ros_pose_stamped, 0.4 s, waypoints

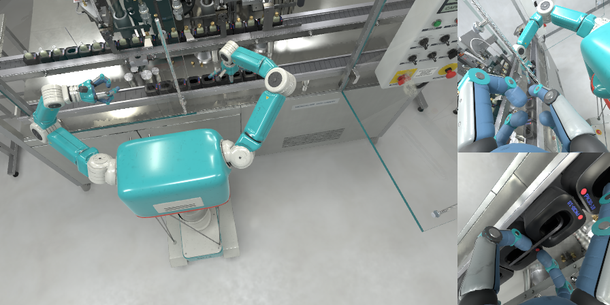R 481 -302 979, 18 1 -98, 98 0 18, 15, tips 0 -13 109, 96 0 108, 0 15 111, -96 0 108. L 272 144 1287, 14 -96 -22, -95 -19 24, 6, tips 0 0 123, 19 0 91, 0 -20 91, -19 0 91. Camera -507 -191 2317, 40 -3 -92, -16 -99 -4
right_pose: {position: {x: 0.4807, y: -0.3021, z: 0.9793}, orientation: {x: 0.703, y: 0.705, z: 0.067, w: 0.063}}
right_gripper: {position: 0.0151}
right_thumb: {thumb_x: 0.0000, thumb_y: -0.0132, thumb_z: 0.1086}
right_index: {index_x: 0.0961, index_y: 0.0000, index_z: 0.1083}
right_middle: {middle_x: 0.0000, middle_y: 0.0153, middle_z: 0.1112}
right_ring: {ring_x: -0.0961, ring_y: 0.0000, ring_z: 0.1084}
left_pose: {position: {x: 0.2718, y: 0.1438, z: 1.2867}, orientation: {x: 0.650, y: -0.435, z: 0.416, w: 0.464}}
left_gripper: {position: 0.0064}
left_thumb: {thumb_x: 0.0000, thumb_y: 0.0001, thumb_z: 0.1230}
left_index: {index_x: 0.0194, index_y: 0.0000, index_z: 0.0909}
left_middle: {middle_x: 0.0000, middle_y: -0.0197, middle_z: 0.0913}
left_ring: {ring_x: -0.0194, ring_y: 0.0000, ring_z: 0.0909}

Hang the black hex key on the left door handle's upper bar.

right_pose: {position: {x: 0.4813, y: -0.3024, z: 0.9768}, orientation: {x: 0.704, y: 0.705, z: 0.067, w: 0.064}}
right_gripper: {position: 0.0032}
right_thumb: {thumb_x: 0.0000, thumb_y: -0.0082, thumb_z: 0.1114}
right_middle: {middle_x: 0.0000, middle_y: 0.0072, middle_z: 0.1114}
right_ring: {ring_x: -0.0962, ring_y: 0.0000, ring_z: 0.1083}
left_pose: {position: {x: 0.2725, y: 0.1434, z: 1.2870}, orientation: {x: 0.650, y: -0.435, z: 0.416, w: 0.464}}
left_gripper: {position: 0.0059}
left_thumb: {thumb_x: 0.0000, thumb_y: 0.0003, thumb_z: 0.1231}
left_index: {index_x: 0.0198, index_y: 0.0000, index_z: 0.0913}
left_middle: {middle_x: 0.0000, middle_y: -0.0198, middle_z: 0.0912}
left_ring: {ring_x: -0.0198, ring_y: 0.0000, ring_z: 0.0913}
